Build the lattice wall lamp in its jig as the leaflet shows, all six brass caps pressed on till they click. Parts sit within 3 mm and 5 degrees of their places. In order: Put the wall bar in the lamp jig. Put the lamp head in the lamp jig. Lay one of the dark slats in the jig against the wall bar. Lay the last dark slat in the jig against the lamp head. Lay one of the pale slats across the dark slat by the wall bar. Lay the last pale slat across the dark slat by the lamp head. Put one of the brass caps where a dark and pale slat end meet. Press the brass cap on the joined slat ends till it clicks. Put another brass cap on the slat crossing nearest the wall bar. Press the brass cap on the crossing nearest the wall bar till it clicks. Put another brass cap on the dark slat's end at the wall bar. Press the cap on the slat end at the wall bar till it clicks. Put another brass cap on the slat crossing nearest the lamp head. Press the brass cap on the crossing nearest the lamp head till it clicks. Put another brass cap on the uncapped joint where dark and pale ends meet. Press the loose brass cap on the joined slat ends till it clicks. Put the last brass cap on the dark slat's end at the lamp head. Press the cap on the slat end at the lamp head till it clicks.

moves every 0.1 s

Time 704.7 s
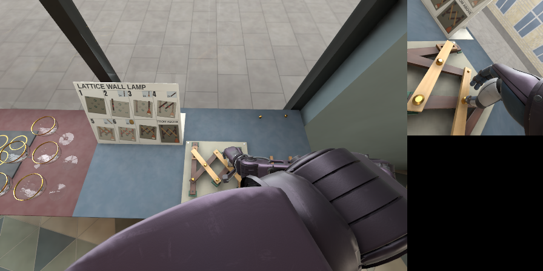C563 R523674306500600500468500595022t513522605i520557605m505556605r492533555l482533549e591600272 E478563

hold
Rl500500501
hold
Rt500499500
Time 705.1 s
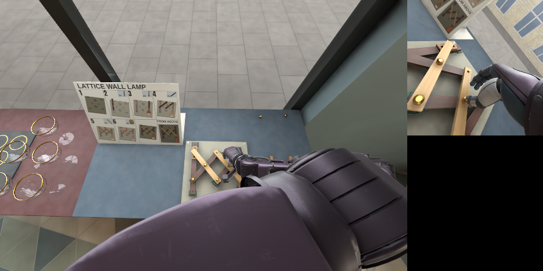C563 R523674306500600500468500595022t513522604i520557605m505556605r492534555l482533550e591600272 E478563

hold
hold
R499505500
R499509500
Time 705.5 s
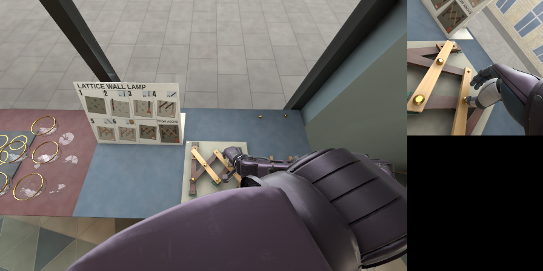C563 R523674306500600500468500595023t512521604i520557605m505556605r492534555l482533550e591601272 E478563

hold
R500508500499499499500
Rt501500501
hold
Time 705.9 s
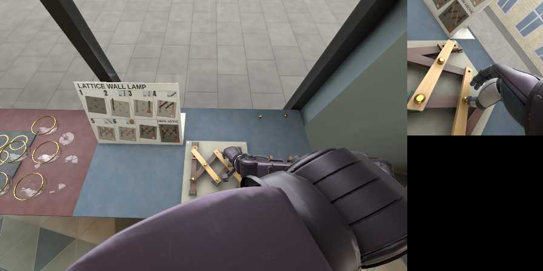C563 R523674307500600499467501594022t512522604i520557605m505556605r492534555l482533550e591601273 E478563

hold
R500503500
R501499499t501500501
R501497496
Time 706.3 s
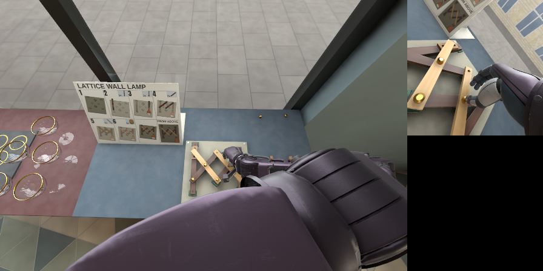C563 R523674306501600499467501594021t513522605i520557605m505556605r492534555l482533550e591600272 E478563

R502497491
R502500489
R502503490
R501506494
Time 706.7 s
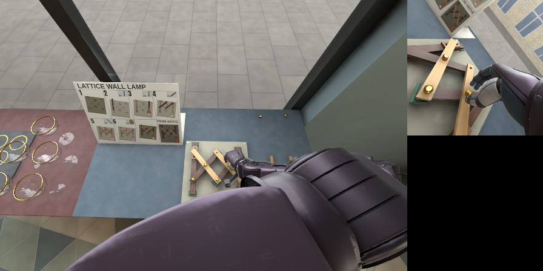C563 R524674302500600499467501594022t513522605i520557605m505556605r492534555l482533550e592599270 E478563

R500508498
R499508499
R499505500
R499502500
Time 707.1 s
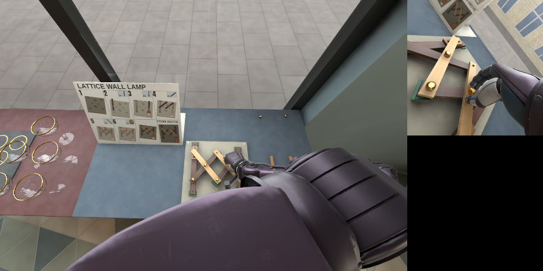C563 R525677302500600499467501594022t513522605i520557605m505556605r492534555l482533550e591601269 E478563

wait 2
Rt500507499i500496500m500495500
hold
Ri500496500m500495500
Rt500504500i500496500m500495500
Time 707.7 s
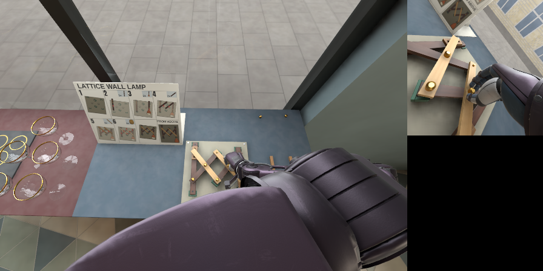C563 R525677302500600499467501594012t513528604i520553605m505552605r492534555l482533550e591601269 E478563

Ri500496500
Rt500501500i500500499m500499499
Rt500505498i500499499m500497498r500500499l501500499
Rt501510496i499497499m499495497r500500497l501500498
hold
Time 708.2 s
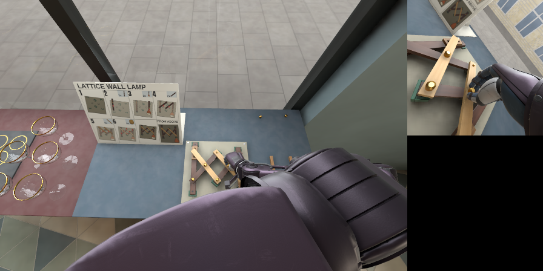C563 R525677302500600499467501594008t513530604i520551605m505550605r492534553l482533549e591601269 E478563

Ri499496499m500494498l501500498
Rt500505498i500497499m500495498r500500498l500500498
Rr500500498l500500498
Rm500496498r500500498l500500498
Rm500497499r500500498l500500498
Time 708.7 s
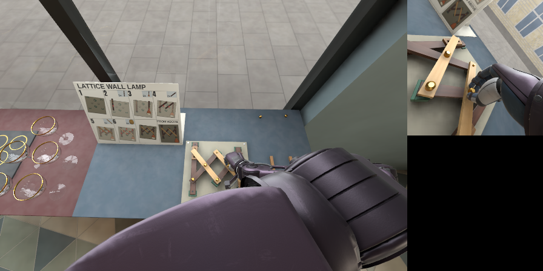C563 R525677302500600499467501594008t513530604i520550605m505549605r492534550l482533546e591601269 E478563

R499498500
R499497500
Rt500507498r499501499l500501499
hold
R499499500
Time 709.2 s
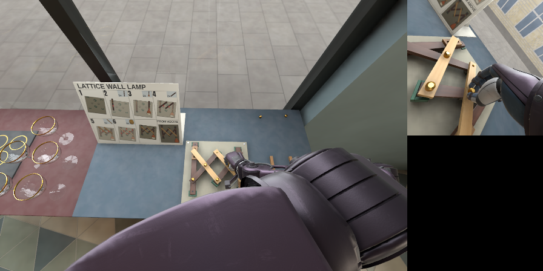C563 R525676302501600499467501594008t513530604i520550605m505550605r491535549l482534544e591600269 E478563

Rr500501499l500501499
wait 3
R499501500t500503499i500499500m500498499
R499503500t500499500i500499500m500499500
Rt500498500i500502500m500502500
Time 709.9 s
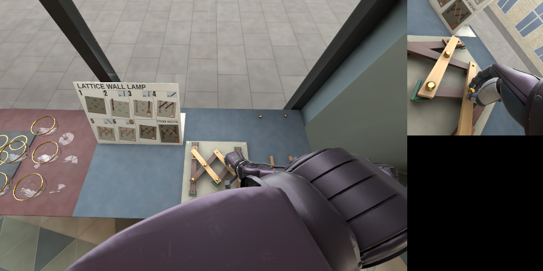C563 R525676302500600499467501594008t513529604i520551605m505550605r492535548l482535543e591601269 E478563

Rt500496500i500504500m500504500
Rt500492500i500509500m500510500r500500502l500500501
Ri500507500r500500503l500499503
R499500500m500505500r500499503l500499502
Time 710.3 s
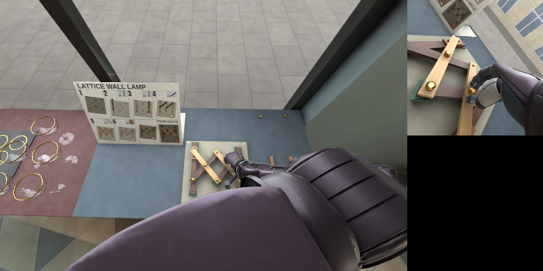C563 R525677302500600499467501594021t513523604i520557605m505557605r492535549l482535544e591601269 E478563

Rt500497501r500498503l501499504
Rr500498503
R499495501501501500500l500499503
R500486502502501500500r500500502
